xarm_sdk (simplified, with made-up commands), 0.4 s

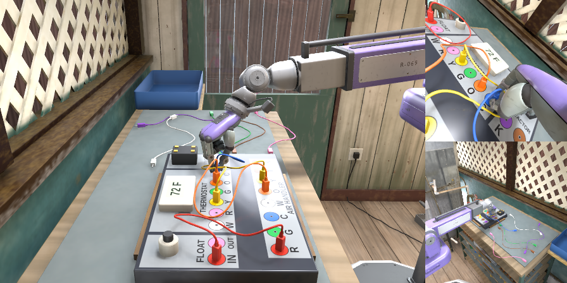R 707 156 72, -4 14 -99, 92 39 2, 0, tips 13 44 121, 16 64 123, 7 33 71, -8 29 64, -18 31 57. Base. Camera 738 908 467, -2 -92 -40, -100 2 0
arm.set_servo_cartesian([707.3, 155.7, 71.6, 178.8, -8.5, 113.0])
arm.set_gripper_position(0)
arm.move_thumb(13.4, 43.6, 121.0)
arm.move_index(15.9, 64.3, 122.5)
arm.move_middle(6.6, 33.0, 70.8)
arm.move_ring(-7.8, 29.1, 63.8)
arm.move_little(-17.6, 30.7, 56.5)
base.move(0.0, 0.0, 0.0)

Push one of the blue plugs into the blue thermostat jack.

arm.set_servo_cartesian([706.5, 156.3, 67.7, 179.3, -8.5, 113.1])
arm.move_thumb(20.5, 77.3, 99.4)
arm.move_index(22.0, 28.0, 106.6)
arm.move_middle(6.7, 32.3, 70.3)
arm.move_ring(-8.6, 29.3, 63.0)
arm.move_little(-17.0, 30.8, 56.9)
base.move(-0.1, 0.0, 0.0)
